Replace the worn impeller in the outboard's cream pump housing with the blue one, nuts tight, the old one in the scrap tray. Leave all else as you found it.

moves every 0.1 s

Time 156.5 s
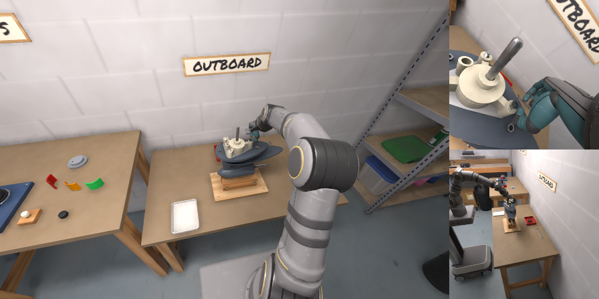C544 R531630400500600500479500598007t513525590i515554592m505536563e542559301 E488544

R475499482
R487500473500500501500t505500500
R505500478
R526500494t506501500
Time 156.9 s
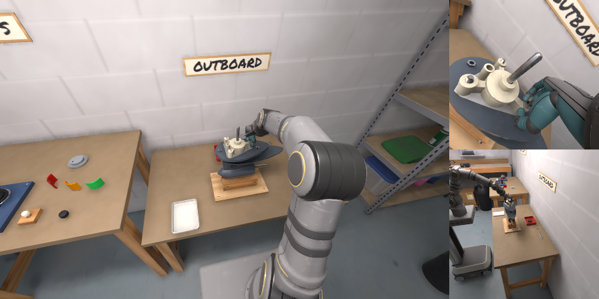C544 R528630394500600500479500598008t514525590i515554592m505536563e540556296 E488544

R525500515t502500500
R517500527t501500500i499500500
R502499524t499500500
R489499510i498505501
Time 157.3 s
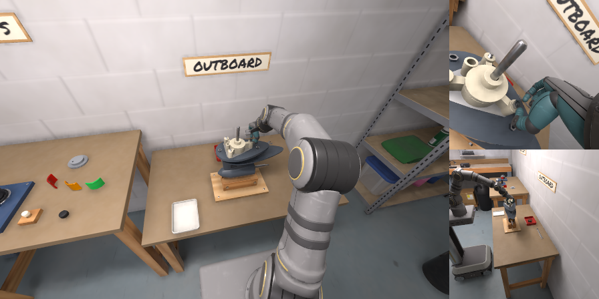C544 R531630400500600500479500598008t514524591i515553592m505536563e541559300 E488544

R477499487i499501500
R486499475
R508500482t505502498
R528500496t502501499
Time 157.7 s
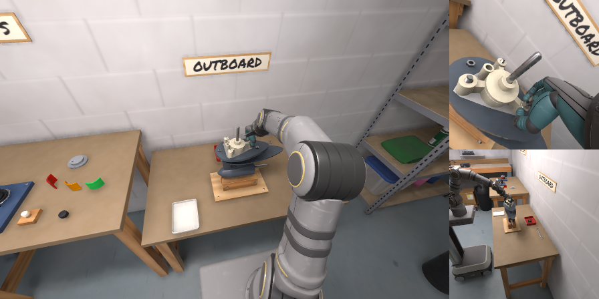C544 R528630394500600500479500598008t514525590i515554592m505536563e540556295 E488544

R525500515
R518500527
R503500524i499503501
R483501508i499502501
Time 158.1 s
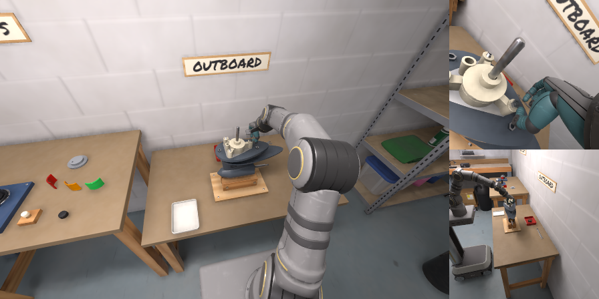C544 R530630400500600500479500598008t514525590i515554591m505536563e541559300 E488544

R475499486i500501500
R486499473
R505500478
R526500494t504500500
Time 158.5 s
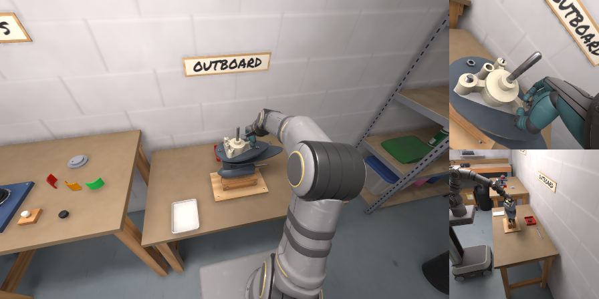C544 R528630394500600500479500598008t515525590i515555592m505536563e540556296 E488544

R524500515t501500500i500499500
R517500527e510512521
R502500524
R479501507
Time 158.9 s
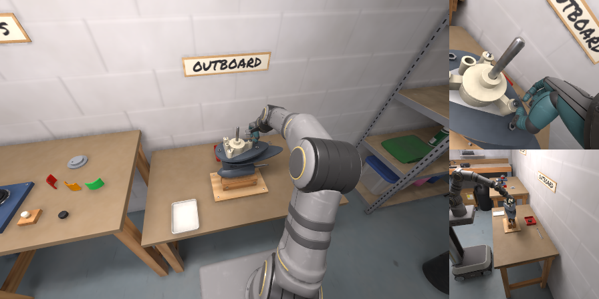C544 R530630400500600500479500598008t514524590i515553592m505536563e541559300 E488544

R474499486
R486500474t504501500
R506500479
R527500495t504501499
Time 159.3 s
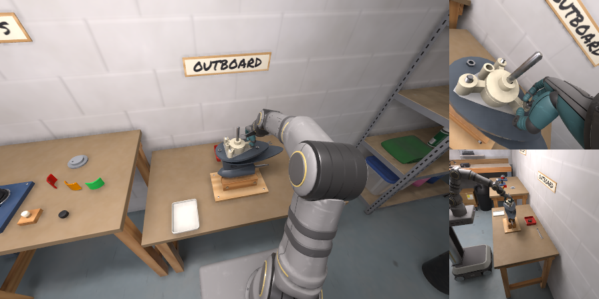C544 R528630394500600500479500598008t514525591i515554591m505536563e541556296 E488544

R525500515t501501500
R517500527i499500500
R503500524t499500500i498503501
R483501508i498502501
